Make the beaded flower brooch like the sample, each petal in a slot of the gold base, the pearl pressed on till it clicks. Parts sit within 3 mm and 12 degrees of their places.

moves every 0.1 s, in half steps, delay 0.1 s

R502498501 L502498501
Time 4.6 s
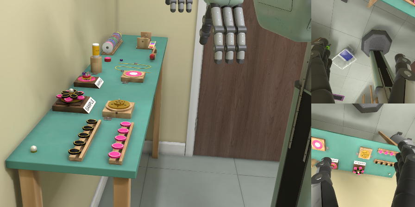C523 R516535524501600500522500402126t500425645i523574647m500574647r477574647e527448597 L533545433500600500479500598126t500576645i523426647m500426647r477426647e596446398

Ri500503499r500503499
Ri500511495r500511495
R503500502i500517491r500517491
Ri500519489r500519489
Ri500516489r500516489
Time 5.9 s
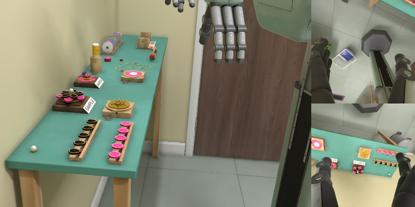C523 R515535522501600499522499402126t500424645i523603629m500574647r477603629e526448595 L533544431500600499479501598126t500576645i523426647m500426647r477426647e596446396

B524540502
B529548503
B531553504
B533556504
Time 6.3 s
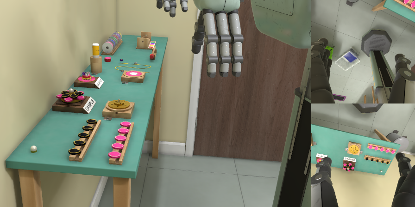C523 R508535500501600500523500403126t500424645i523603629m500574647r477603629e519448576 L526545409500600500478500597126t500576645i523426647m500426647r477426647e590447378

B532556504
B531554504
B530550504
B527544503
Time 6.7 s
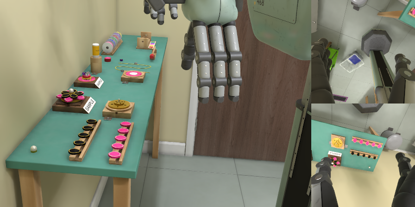C523 R500535471501600500524500403126t500424645i523603629m500574647r477603629e511448548 L519545381500600500477500597126t500576645i523426647m500426647r477426647e584446351

B522537503
B517530502
B512520501
B506509500
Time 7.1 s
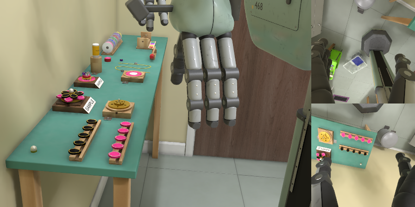C523 R494535453501600500525500403126t500424645i523603629m500574647r477603629e504448530 L515545363500600500476500597126t500576645i523426647m500426647r477426647e579446332

hold
hold
hold
hold
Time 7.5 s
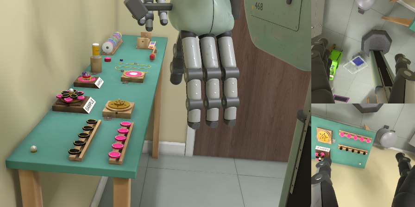C523 R494535454501600500525500403126t500424645i523603629m500574647r477603629e503448527 L515544363500600499476501597126t500576645i523426647m500426647r477426647e578446330

hold
hold
hold
hold
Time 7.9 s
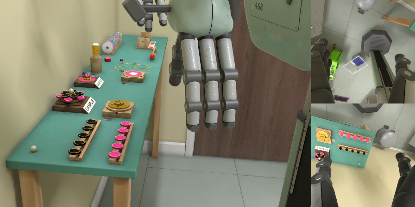C523 R494535452501600500525500403126t500424645i523603629m500574647r477603629e503448526 L514545362500600500476500597126t500576645i523426647m500426647r477426647e578446330

hold
R502506504t500501500m500499500
R502514501t500504500m500496500
R500524500t500508500m500492500
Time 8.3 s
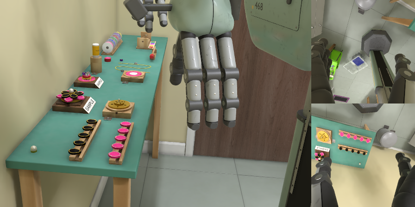C523 R494536453501600500525500403126t500425645i523603629m500573647r477603629e503448526 L514545363500600500476500597126t500576645i523426647m500426647r477426647e578446330

R500530500t500510500m500491500
R502540501500502500500t500511500m500490500
R500548500t500509500m500490500
R498556499500504500500t500507499m500489499
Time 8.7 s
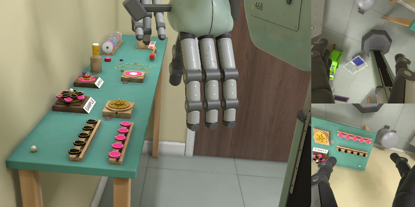C523 R494543452501600500524500403106t500437646i523603629m500561647r477603629e500451525 L514545362500600500476500597126t500576645i523426647m500426647r477426647e578446330

R495556496t500506499m500489499e476524482
R494558495500504503500t500506500m500489500e477524480
R494558495500506503500t500507500m500490498e476528479
R494556495500506500500t500508500m500489493e476530479
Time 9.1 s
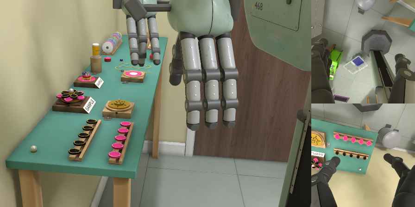C523 R492556451501600501521501402086t500444645i523603629m500548646r477603629e495457521 L514545362500600500476500597126t500576645i523426647m500426647r477426647e578446330

R492556494500508500500t500509500m500489489
R492558494500508500500t500509498m500490487
R490556493502508501500t500509495m500490491
R490554493502508501500t500509492m500490495
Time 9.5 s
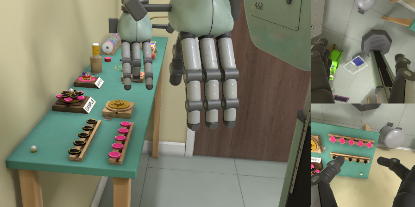C523 R490569450501600501515501401062t500453644i523603629m500533634r477603629e489464517 L514545362500600500476500597126t500576645i523426647m500426647r477426647e578446330

R490556493499508502500t500509489m500490498
R489556491499508502500t500509487m500494499e483534477
R488556493502510501500t500509491m500496500e485532471
R489556491502510501500t500508495e485536471
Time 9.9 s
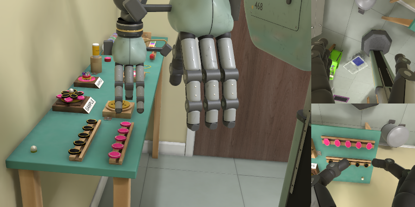C523 R487582447501600502509502400039t500466632i523603629m500523631r477603629e485472511 L514545362500600500476500597126t500576645i523426647m500426647r477426647e578446330

R487556490502510501500t500507499e484540475
R487556490499508502500t500506501e487540475
R489554491499508502500t500504501
R489552491502510501500t500505499i500498502m500495498r500498502
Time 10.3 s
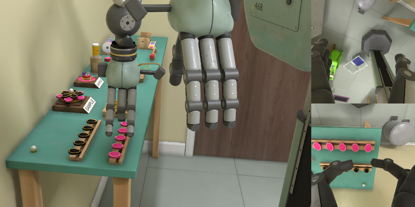C523 R484594445501600503502503400030t500474629i523603629m500522631r477603629e482480505 L514545362500600500476500597126t500576645i523426647m500426647r477426647e579447330

R489550491502510501500t500501500i500500501m500500499r500500501
R490546493500508500500m500498499
R492542494500506500500t500501500m500502501
R494536495499504502500t500501500
